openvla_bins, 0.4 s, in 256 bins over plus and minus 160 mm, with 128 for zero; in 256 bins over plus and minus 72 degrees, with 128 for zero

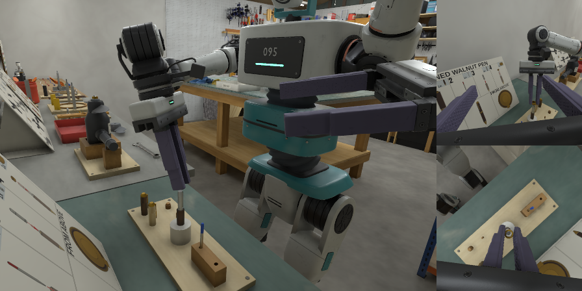R -74 69 530, 22 94 25, -26 30 -92, 17. L 94 -53 347, -97 8 22, 17 -44 88, 128. Base. Camera 385, 4 -95 -32

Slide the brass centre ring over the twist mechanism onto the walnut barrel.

128 131 129 128 128 127 19 128 128 128 128 128 128 255 128 128 128
